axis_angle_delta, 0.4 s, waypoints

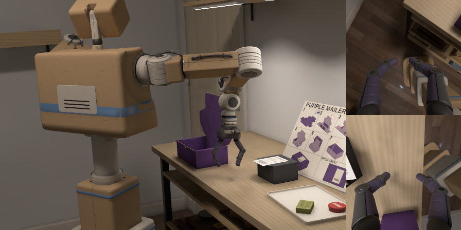R 239 -412 922, -13 0 -99, -73 68 9, 60, tips 0 -39 146, 0 38 147. L 330 225 1015, 35 0 -94, -1 -100 0, 24, tips 0 21 146, 0 -20 147. Base. Camera -1285 -1198 1458, 81 55 -19, 55 -83 -6

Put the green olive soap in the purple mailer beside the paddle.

right position: -5.0 -15.4 -1.3; rotation: 0.17 0.02 -0.99 27.3; thumb: 0.0 0.0 0.0; index: 0.0 0.0 0.0
left position: 0.0 0.0 0.0; rotation: 0.80 -0.09 0.60 0.1; gripper: 2.4; thumb: 0.0 -0.1 0.0; index: 0.0 0.0 0.0
base: 0.0 0.0 0.0
